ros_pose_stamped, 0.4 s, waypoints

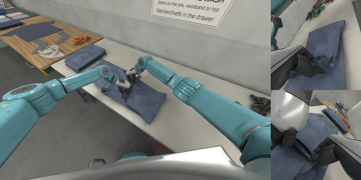R 618 -54 863, -5 -7 -100, 63 77 -9, 0, tips 17 45 122, 19 58 126, 4 53 124. L 518 4 863, 0 0 -100, -1 100 0, 0, tips 15 -35 125, 22 -49 125, 2 -47 126. Base. Head -8 52. Camera 131 -11 1389, 61 -9 -79, -14 -99 0
right_pose: {position: {x: 0.6181, y: -0.0536, z: 0.8631}, orientation: {x: -0.334, y: -0.942, z: 0.041, w: 0.013}}
right_gripper: {position: 0.0000}
right_thumb: {thumb_x: 0.0168, thumb_y: 0.0446, thumb_z: 0.1224}
right_index: {index_x: 0.0191, index_y: 0.0577, index_z: 0.1260}
right_middle: {middle_x: 0.0040, middle_y: 0.0527, middle_z: 0.1236}
left_pose: {position: {x: 0.5178, y: 0.0037, z: 0.8629}, orientation: {x: 0.006, y: -1.000, z: 0.000, w: 0.001}}
left_gripper: {position: 0.0000}
left_thumb: {thumb_x: 0.0151, thumb_y: -0.0351, thumb_z: 0.1251}
left_index: {index_x: 0.0216, index_y: -0.0494, index_z: 0.1254}
left_middle: {middle_x: 0.0021, middle_y: -0.0474, middle_z: 0.1257}
base: {forward: 0.0000, left: 0.0000, turn_left: 0.000}
head: {pan: -0.139, tilt: 0.908}

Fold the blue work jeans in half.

right_pose: {position: {x: 0.6195, y: -0.0540, z: 0.8612}, orientation: {x: -0.334, y: -0.942, z: 0.036, w: 0.010}}
right_thumb: {thumb_x: 0.0158, thumb_y: 0.0466, thumb_z: 0.1214}
right_index: {index_x: 0.0201, index_y: 0.0507, index_z: 0.1230}
right_middle: {middle_x: 0.0040, middle_y: 0.0547, middle_z: 0.1236}
left_pose: {position: {x: 0.5182, y: 0.0048, z: 0.8605}, orientation: {x: 0.007, y: -1.000, z: -0.001, w: 0.000}}
left_gripper: {position: 0.0005}
left_thumb: {thumb_x: 0.0160, thumb_y: -0.0471, thumb_z: 0.1211}
left_index: {index_x: 0.0205, index_y: -0.0494, index_z: 0.1244}
left_middle: {middle_x: 0.0041, middle_y: -0.0515, middle_z: 0.1237}
base: {forward: 0.0001, left: 0.0001, turn_left: 0.000}
